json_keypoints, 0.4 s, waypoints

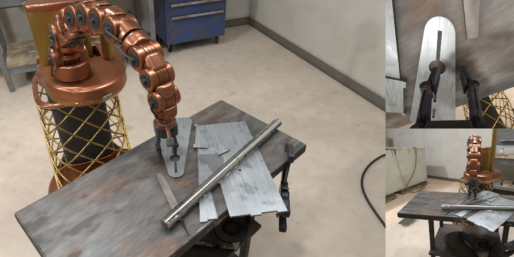R 654 218 830, 0 0 -100, -14 -99 0, 39. Camera 1507 -58 1612, -73 32 -60, 40 92 0
{"arm": {"points": [654.2, 218.4, 949.5, 658.0, 247.2, 829.4, 649.8, 189.3, 829.6]}}

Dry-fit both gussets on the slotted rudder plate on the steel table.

{"arm": {"points": [653.9, 218.5, 926.1, 658.0, 247.4, 806.1, 649.7, 189.4, 806.2]}}
